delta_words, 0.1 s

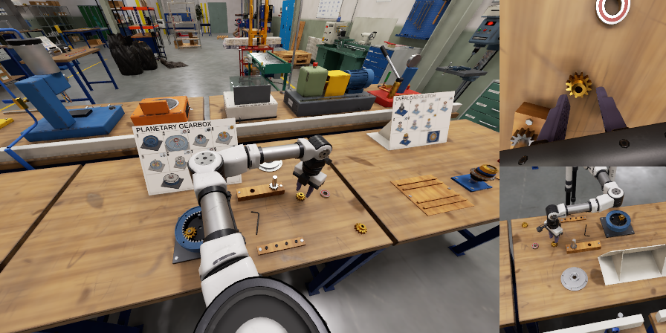R 225 550 443, 0 100 -1, 68 0 -73, 37. Base. Camera 605, 0 68 73, 100 0 0

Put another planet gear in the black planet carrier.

R down 2 away 3 tipaway 0 B500500500
